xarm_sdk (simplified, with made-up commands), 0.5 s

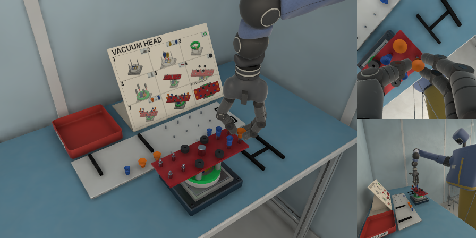R 629 -204 172, -1 -3 -100, -64 -77 3, 13, tips 0 -19 176, 15 18 177, -15 16 178. Base. Camera 101 261 755, 70 -35 -63, -45 -89 0
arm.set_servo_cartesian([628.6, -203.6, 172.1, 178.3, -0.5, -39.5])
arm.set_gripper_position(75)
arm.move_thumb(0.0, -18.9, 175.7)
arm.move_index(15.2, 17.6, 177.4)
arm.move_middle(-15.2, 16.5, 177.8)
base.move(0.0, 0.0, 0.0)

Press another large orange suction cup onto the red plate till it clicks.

arm.set_servo_cartesian([629.2, -202.5, 160.6, 178.3, -0.5, -39.5])
arm.set_gripper_position(0)
arm.move_thumb(0.0, -10.8, 172.6)
arm.move_index(15.2, 11.0, 175.4)
arm.move_middle(-15.2, 8.7, 175.0)
